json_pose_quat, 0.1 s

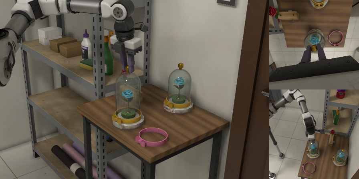R 714 -37 1028, 14 4 -99, 26 -96 0, 21. Base. Camera 11 -1079 1492, 53 75 -40, 82 -57 1
{"arm": {"position": [0.714, -0.037, 1.028], "rotation": [0.011, -0.988, -0.133, -0.071], "gripper": 0.021}, "base": [0.000, 0.000, 0.000]}

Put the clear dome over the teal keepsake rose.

{"arm": {"position": [0.714, -0.037, 1.020], "gripper": 0.015}}
